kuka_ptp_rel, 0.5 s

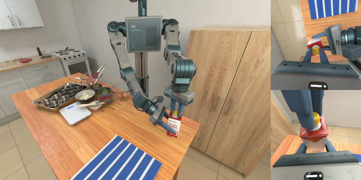R joints 42 -12 52 39 -62 -63, 800 45 1029, 41 72 -56, 87 -50 0, 55. L joints 69 -15 28 -5 -98 137, 803 49 1124, 0 0 -100, -83 -56 0, 26. Torso joints 928. Camera 1231 -158 1504, -87 5 -50, 8 100 -4

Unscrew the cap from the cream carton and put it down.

R: GRIP(51.7)
L: PTP_REL {A1 -0.21, A2 -0.06, A3 1.04, A4 -0.11, A5 -0.59, A6 2.55}
L: GRIP(0.0)
